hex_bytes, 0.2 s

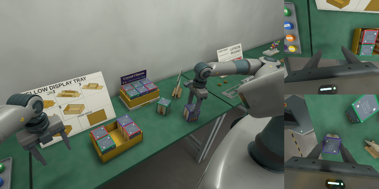R 305 623 671, 0 100 0, -22 0 98, 68. L -342 556 332, 0 100 0, 72 0 69, 84. Base. Camera 1503, 0 61 79, 100 0 0

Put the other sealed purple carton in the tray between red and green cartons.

7FC7FF7B28008008007B1800800800800800800571800800800
